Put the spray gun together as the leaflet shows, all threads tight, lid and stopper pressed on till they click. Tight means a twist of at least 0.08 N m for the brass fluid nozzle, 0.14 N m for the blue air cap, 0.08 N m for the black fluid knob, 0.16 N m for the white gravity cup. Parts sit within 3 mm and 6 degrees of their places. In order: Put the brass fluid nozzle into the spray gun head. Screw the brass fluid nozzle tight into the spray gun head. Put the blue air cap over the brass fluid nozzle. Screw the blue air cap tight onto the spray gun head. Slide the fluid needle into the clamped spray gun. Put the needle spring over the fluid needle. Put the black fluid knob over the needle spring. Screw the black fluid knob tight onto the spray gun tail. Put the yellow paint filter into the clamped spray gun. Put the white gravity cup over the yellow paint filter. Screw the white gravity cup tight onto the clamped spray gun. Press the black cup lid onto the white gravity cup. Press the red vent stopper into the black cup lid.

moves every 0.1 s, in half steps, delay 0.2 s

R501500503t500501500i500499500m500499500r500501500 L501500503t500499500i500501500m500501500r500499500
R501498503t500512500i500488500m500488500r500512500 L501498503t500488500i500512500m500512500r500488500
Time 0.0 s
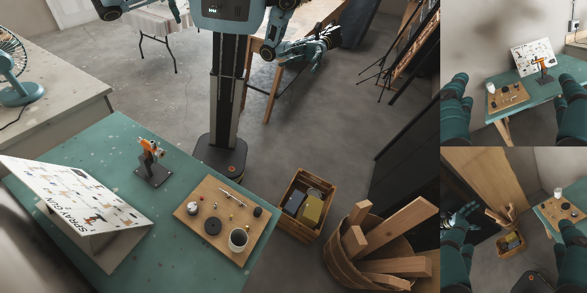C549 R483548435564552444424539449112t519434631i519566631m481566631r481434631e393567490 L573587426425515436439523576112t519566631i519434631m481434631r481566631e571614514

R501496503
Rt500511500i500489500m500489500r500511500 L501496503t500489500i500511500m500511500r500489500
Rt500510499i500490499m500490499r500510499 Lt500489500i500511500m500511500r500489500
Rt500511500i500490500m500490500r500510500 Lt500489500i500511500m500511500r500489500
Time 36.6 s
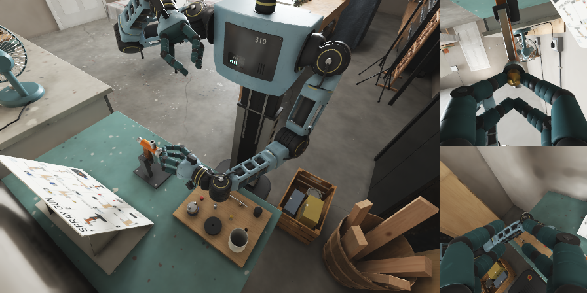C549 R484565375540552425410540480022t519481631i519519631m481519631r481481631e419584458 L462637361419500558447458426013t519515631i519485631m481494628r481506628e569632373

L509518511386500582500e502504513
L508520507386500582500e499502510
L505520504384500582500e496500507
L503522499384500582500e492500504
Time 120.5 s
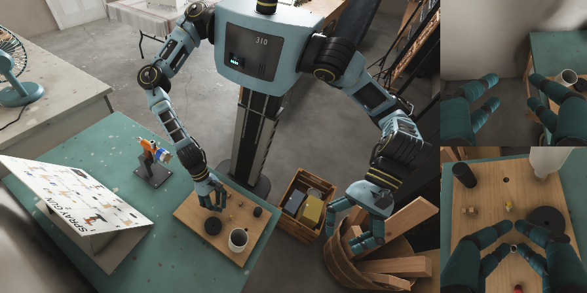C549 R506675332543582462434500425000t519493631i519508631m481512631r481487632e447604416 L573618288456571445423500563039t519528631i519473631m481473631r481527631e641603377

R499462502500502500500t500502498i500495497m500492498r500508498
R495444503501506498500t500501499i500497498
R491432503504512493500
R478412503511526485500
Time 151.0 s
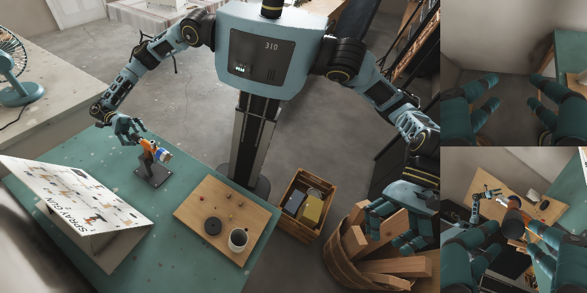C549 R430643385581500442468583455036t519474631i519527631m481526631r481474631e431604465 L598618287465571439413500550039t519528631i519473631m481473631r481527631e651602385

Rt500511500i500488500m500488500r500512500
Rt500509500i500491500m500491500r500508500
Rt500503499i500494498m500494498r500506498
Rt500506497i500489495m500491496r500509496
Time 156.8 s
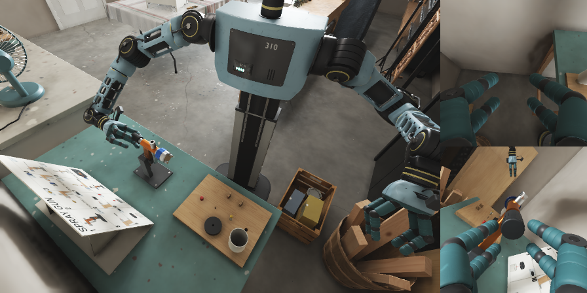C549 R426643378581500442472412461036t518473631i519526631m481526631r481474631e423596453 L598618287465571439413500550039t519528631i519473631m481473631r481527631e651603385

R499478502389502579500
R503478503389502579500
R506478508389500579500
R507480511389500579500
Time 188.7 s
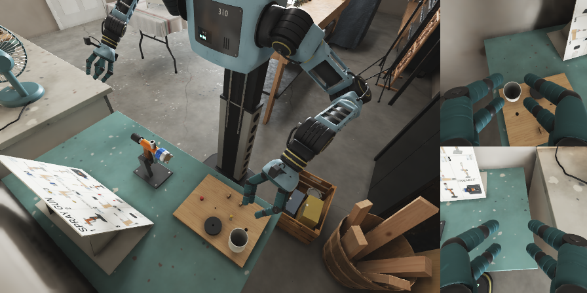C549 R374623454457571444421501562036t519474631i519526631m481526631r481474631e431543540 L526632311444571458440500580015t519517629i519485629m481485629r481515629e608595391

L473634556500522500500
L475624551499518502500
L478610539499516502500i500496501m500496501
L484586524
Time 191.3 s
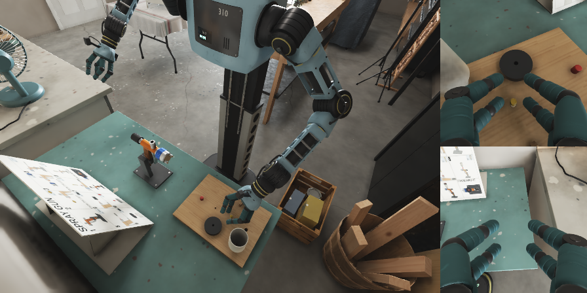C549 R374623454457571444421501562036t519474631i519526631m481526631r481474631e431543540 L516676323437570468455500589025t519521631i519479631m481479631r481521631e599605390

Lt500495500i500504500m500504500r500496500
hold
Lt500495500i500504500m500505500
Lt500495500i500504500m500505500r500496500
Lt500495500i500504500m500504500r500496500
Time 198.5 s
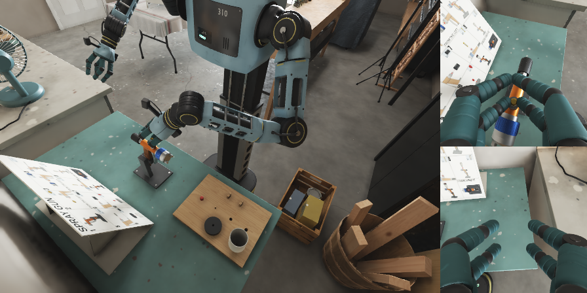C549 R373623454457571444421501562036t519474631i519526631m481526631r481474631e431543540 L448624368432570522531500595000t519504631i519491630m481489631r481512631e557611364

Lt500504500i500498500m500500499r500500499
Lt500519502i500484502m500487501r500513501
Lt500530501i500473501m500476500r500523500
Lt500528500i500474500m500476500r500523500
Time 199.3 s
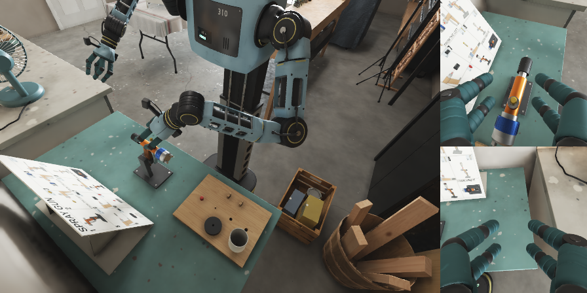C549 R373623454457571444421501562036t519474631i519526631m481526631r481474631e431543540 L448624368432570522531500595058t519537631i519463631m481464631r481536631e557611364

L509484499
L519468494501498498500
L540470475505492491500e515490488
L565488452511482480500e528486486
L585512427516472470500e542482487
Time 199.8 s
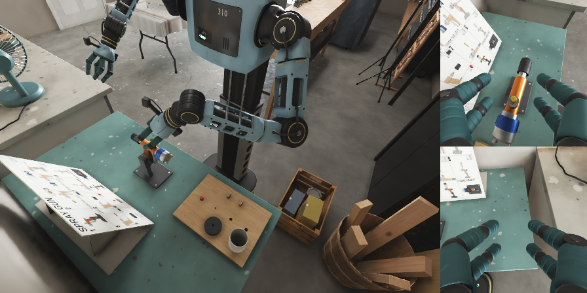C549 R373623454457571444421501562036t519474631i519526631m481526631r481474631e431543540 L449620367432570521530500595058t519537631i519463631m481463631r481537631e558610362

L599532411522464461500e549476485
L606544403521458456500e549474485
L609550399519454456500e547474484
L609550399516452457500e545474485
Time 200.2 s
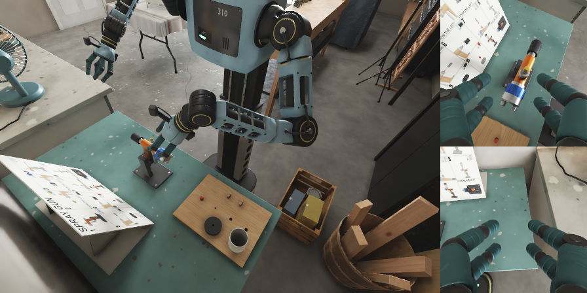C549 R373623454457571444421501562036t519474631i519526631m481526631r481474631e431543540 L464623354442579518512486598058t519537631i519463631m481463631r481537631e566606360

L609550399515450456500e538474487
L609550399512448458500e534474488
L609550399510448459500e527474488
L609550399505446460500e523476489
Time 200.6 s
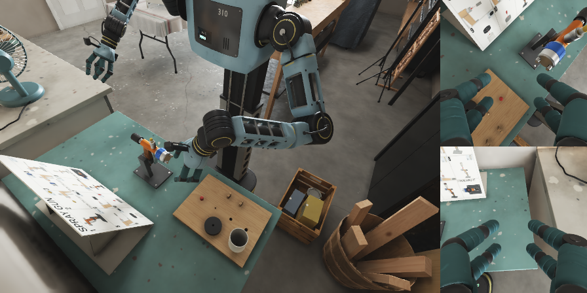C549 R373623454457571444421501562036t519474631i519526631m481526631r481474631e431543540 L485633334461591512475477594058t519537631i519463631m481463631r481537631e574602358

L609550399503446459500e515478488
L609550399501444460500e510482489
L609550401498444461500e504484487
L600550409494448466500e499488489
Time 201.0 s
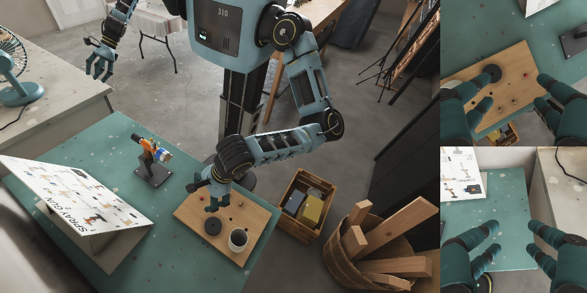C549 R374623454457571444421501562036t519474631i519526631m481526631r481474631e431543540 L502641319478597507446482582058t519537631i519463631m481463631r481537631e577598356

L590550420493456470500e493492489
L563548443492468478500
L538546468
L516534489496492492500
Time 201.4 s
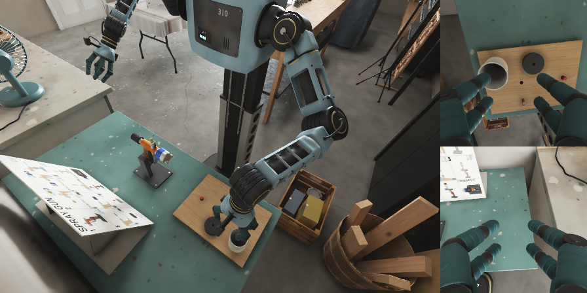C549 R374623454457571444421501562036t519474631i519526631m481526631r481474631e431543540 L518650303496600502422496562058t519537631i519463631m481463631r481537631e577597354

hold
hold
hold
L502500501
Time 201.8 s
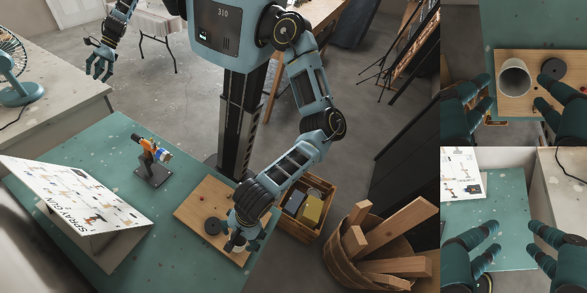C549 R374623454457571444421501562036t519474631i519526631m481526631r481474631e431543540 L522655300500600500418500558058t519537631i519463631m481463631r481537631e576597355

hold
L502506501
L500516500499500502500
L499528502
L499532502
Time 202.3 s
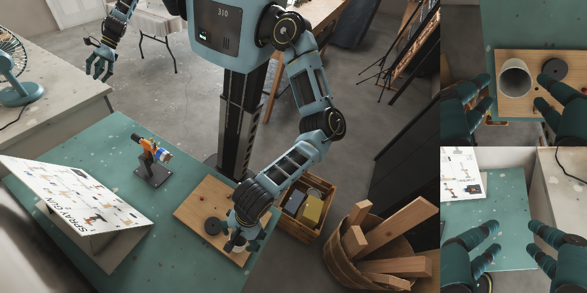C549 R374623454457571444421501562036t519474631i519526631m481526631r481474631e431543540 L522656300500600500418501558058t519537631i519463631m481463631r481537631e575598355

L499534502
L500532500
L501526503
L502514501
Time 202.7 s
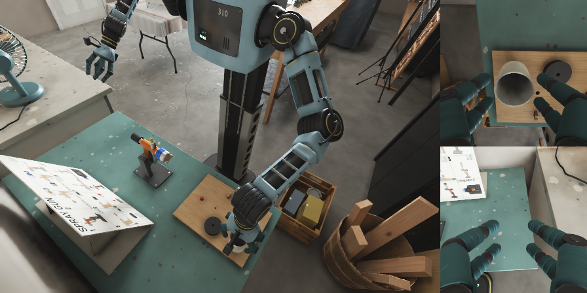C549 R374623454457571444421501562036t519474631i519526631m481526631r481474631e431543540 L521662300500600500418500558058t519537631i519463631m481463631r481537631e574599355

hold
hold
hold
hold
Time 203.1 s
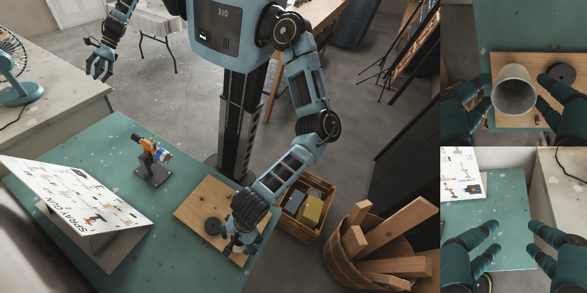C549 R374623454457571444421501562036t519474631i519526631m481526631r481474631e431543540 L521664300500600499418500558058t519537631i519463631m481463631r481537631e574600356

hold
L501500503
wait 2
Lt500497500i500504500m500503500r500496500
Lt500488500i500512500m500512500r500488500
Li500512500r500488500
Lt500488500i500512500m500512500r500488500
Lt500499500i500502500m500502500r500499500
Lt500496498i500506498m500507498r500494498
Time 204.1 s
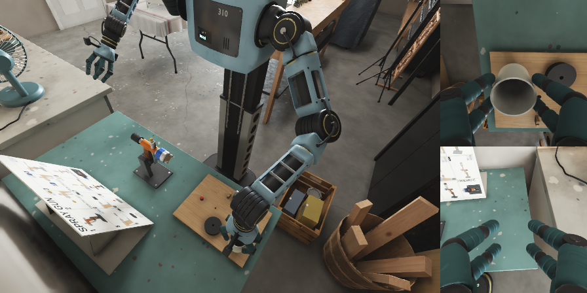C549 R374623454457571444421501562036t519474631i519526631m481526631r481474631e431543540 L521664300500600499418500558042t519528632i519471631m481471632r481529631e574600356

Lt500493498i500512497m500513497r500489497
Lt500491497i500514496m500515496r500485496
L500498500
L499484502
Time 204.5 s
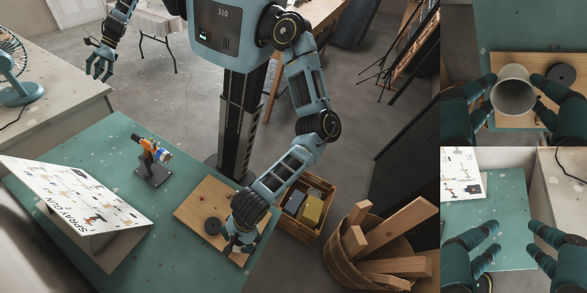C549 R374623454457571444421501562036t519474631i519526631m481526631r481474631e431543540 L521664300500600499418500558039t519527631i519472631m481472631r481528631e574600356

L501466503r500487497
L501448503
L499440502502498501500e506490494
L492436506502492501500e500492494
L482436509502482501500e494496494
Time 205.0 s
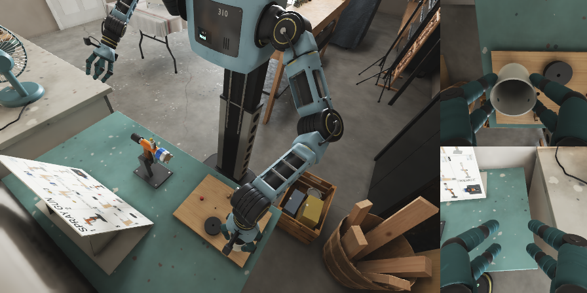C549 R374623454457571444421501562036t519474631i519526631m481526631r481474631e431543540 L521657301500600499418500557039t519527630i519472631m481472631r481528631e575598355

L462434519500460500500e479502493
L442430529500438500500
L419424540502414501500e451498482
L399418549502396501500e446480467
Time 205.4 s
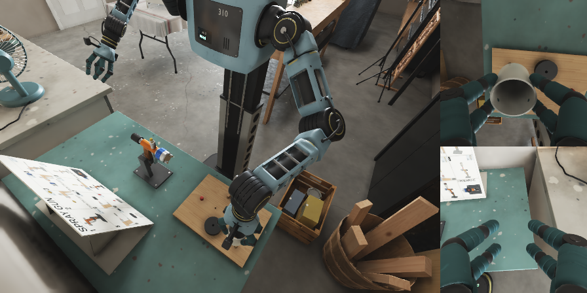C549 R374623454457571444421501562036t519474631i519526631m481526631r481474631e431543540 L515646303499600499408500539039t519527630i519472631m481472631r481528631e573598354

L389416554502384501500e441460455
L388414558502380501500e436450453
L391416563502378501500e430444456
L393418568502378501500e427438459
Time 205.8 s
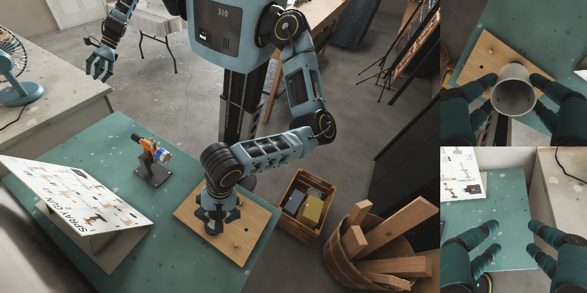C549 R373623454457571444421501562036t519474631i519526631m481526631r481474631e431543540 L499633311499600499401499483039t519527630i519472631m481472631r481528631e563593347

L398422578502378501500e428434463
L402426585502378501500e428428470
L409432596502378501500e428424476
L414438606502378501500e428420482
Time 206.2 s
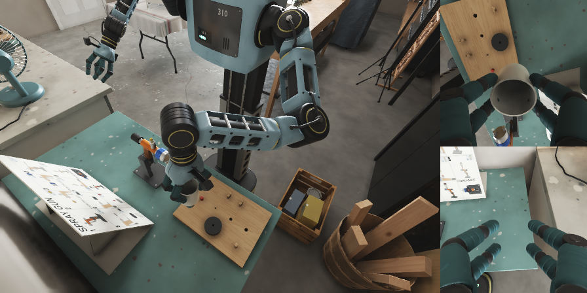C549 R373623454457571444421501562036t519474631i519526631m481526631r481474631e431543540 L478618325500600499446499416039t519527630i519472631m481472631r481528631e550582341

L422444615502378501500e430418489
L426448621502378501500e422420499
L430450622502380501500e421428509
L432452621502384501500e413446521
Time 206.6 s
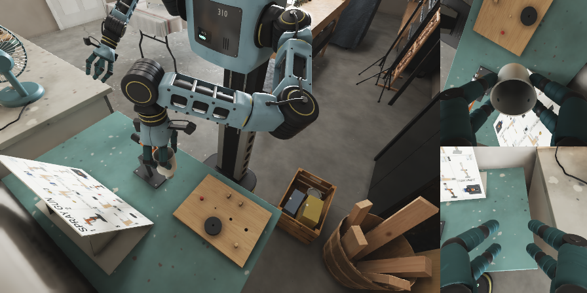C549 R373623454457571444421501562036t519474631i519526631m481526631r481474631e431543540 L464608341501600498508498400039t519527630i519472631m481472631r481528631e537568338

L441462609501398503500
L451474591501414503500
L466498563503442503500
L485518533504468501500
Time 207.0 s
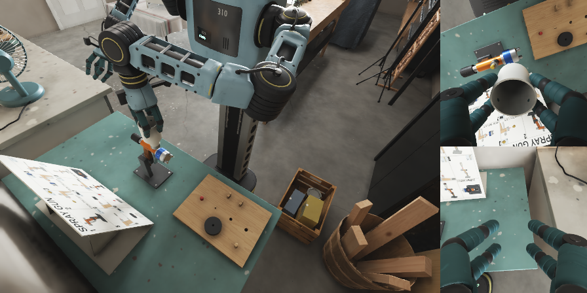C549 R373623454457571444421501562036t519474631i519526631m481526631r481474631e431543540 L453601361502600498568498427039t519527630i519472631m481472631r481528631e523560342

L498524512
L503516503502496501500
hold
hold
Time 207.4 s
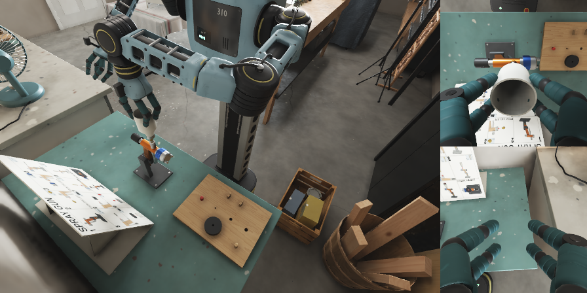C549 R373623454457571444421501562036t519474631i519526631m481526631r481474631e431543540 L449603367501600500581499442039t519527630i519472631m481472631r481528631e520562344

hold
L502500501499500504500
L504504499498500506500
L505510497
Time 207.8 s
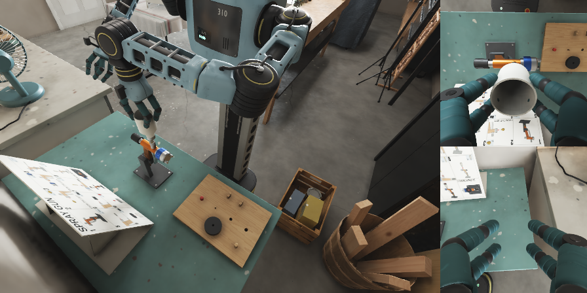C549 R373623454457571444421501562036t519474631i519526631m481526631r481474631e431543540 L449604367501600500582499442039t519527630i519472631m481472631r481528631e520562344

L505514497
L504518499
L502518501
L502514501
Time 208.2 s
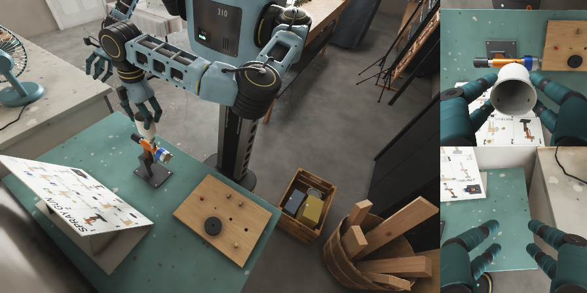C549 R373623454457571444421501562036t519474631i519526631m481526631r481474631e431543540 L449606367499600499582501442039t519527630i519472631m481472631r481528631e522564343

L504506501
hold
hold
hold
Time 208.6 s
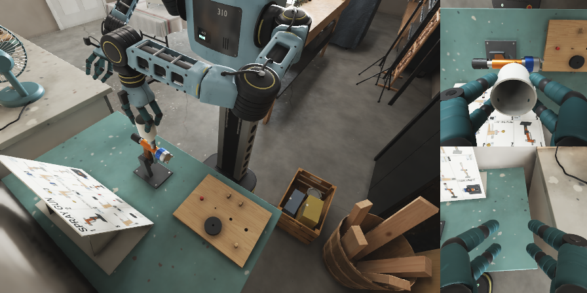C549 R373623454457571444421501562036t519474631i519526631m481526631r481474631e431543540 L449608367499600499582501442039t519527630i519472631m481472631r481528631e522564344

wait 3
L504500499
L504502499
hold
L503504499
L502504501
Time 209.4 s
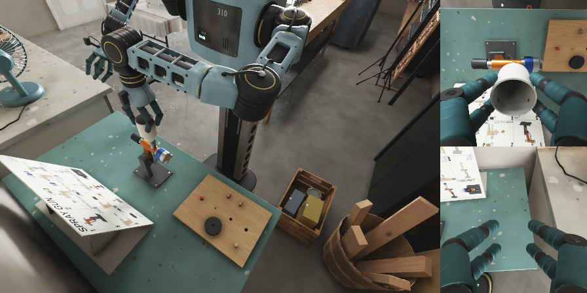C549 R373623454457571444421501562036t519474631i519526631m481526631r481474631e431543540 L449608367499600499582501442039t519527630i519472631m481472631r481528631e522565343

L504504501
L504506501
L504506499
L504508499t499493499i501513497m501514496r501486496
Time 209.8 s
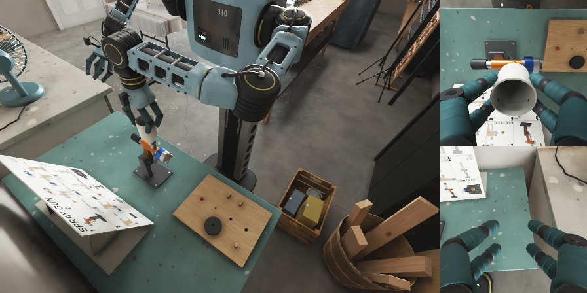C549 R373623454457571444421501562036t519474631i519526631m481526631r481474631e431543540 L449609367499600499582501442039t519527630i519472631m481472631r481528631e522565343

L502506501
hold
L502502501i501513497m501513496r501487497
hold
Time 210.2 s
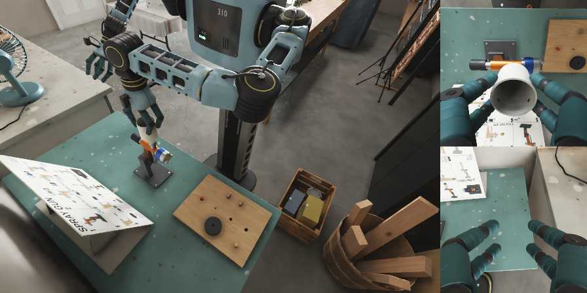C549 R373623454457571444421501562036t519474631i519526631m481526631r481474631e431543540 L449610367499600499582501442039t519528631i519473631m481473631r481528631e522565344

hold
L502502501500546500500
L502502501500592500500
L502502501499626502500
L503502499501636503500
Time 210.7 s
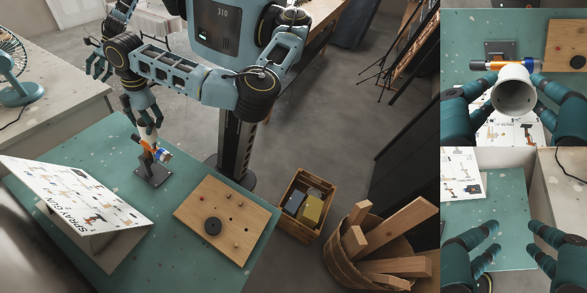C549 R373623454457571444421501562036t519474631i519526631m481526631r481474631e431543540 L449611367499600500573500432039t519528631i519473631m481473631r481528631e522565344

L502502501500638500500i501512497m501513497r501486497
L502502501500638500500
L502502501500638500500
L502502501502638501500
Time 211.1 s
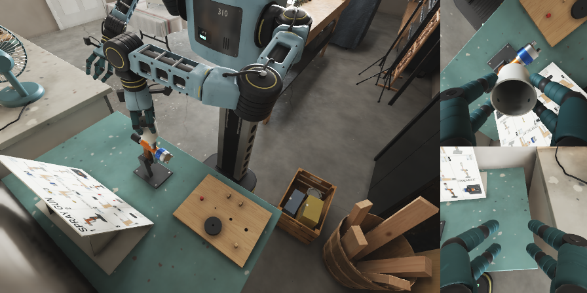C549 R373623454457571444421501562036t519474631i519526631m481526631r481474631e431543540 L449611367499600501501501400039t518528631i519473631m481473631r481528631e522564343

L502502501500638500500
L502502501499638502500
L502502501500638500500
L502502501502638501500
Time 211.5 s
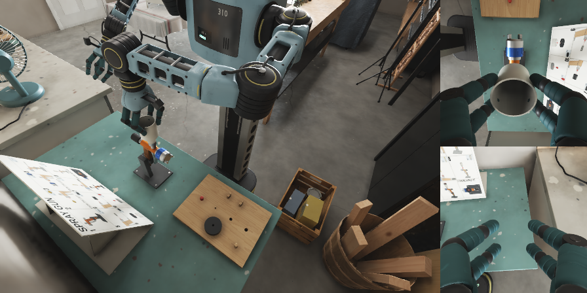C549 R373623454457571444421501562036t519474631i519526631m481526631r481474631e431543540 L449611367500600501427501432039t518528631i519472631m481472631r481528631e522562343

L502502501502636501500
L502502501500636500500
L502502501500638500500
L502502501500638500500
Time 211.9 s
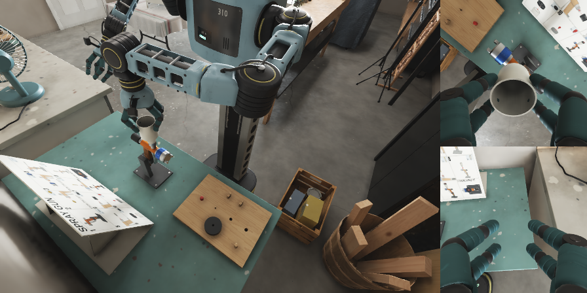C549 R373623454457571444421501562036t519474631i519526631m481526631r481474631e431543540 L449611367501600501400501507039t518527631i519472631m481472631r481527631e521561343

L502502501500638500500
L502502501500638500500
L502502501500638500500
L502502501500638500500
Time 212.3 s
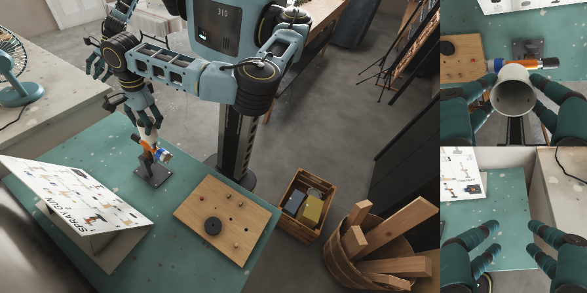C549 R373623454457571444421501562036t519474631i519526631m481526631r481474631e431543540 L449611367501600500438501578039t518527631i519472631m481472631r481527631e521560343

L502502501500638500500
L502502501500638500500
L502502501500638500500
L502502501500638500500
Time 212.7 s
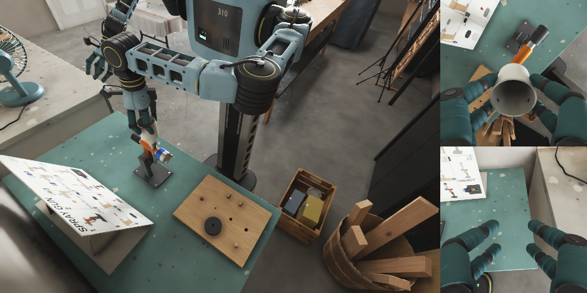C549 R373623454457571444421501562036t519474631i519526631m481526631r481474631e431543540 L449611367501600499526501596039t518527631i519472631m481472631r481527631e521560343

L502502501500638500500
L502502501500638500500
L502502501500636500500
L502502501500630500500
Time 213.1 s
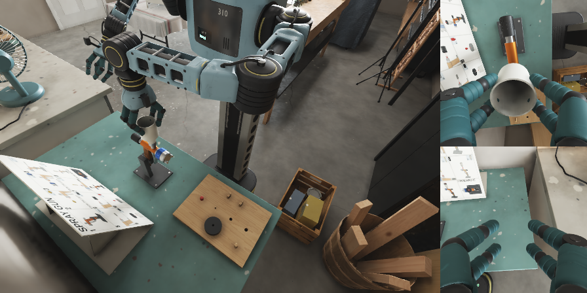C549 R374623454457571444421501562036t519474631i519526631m481526631r481474631e431543540 L449611367500600499584501555039t518527631i519472631m481472631r481528631e522559343

L502502501500592500500
hold
hold
hold
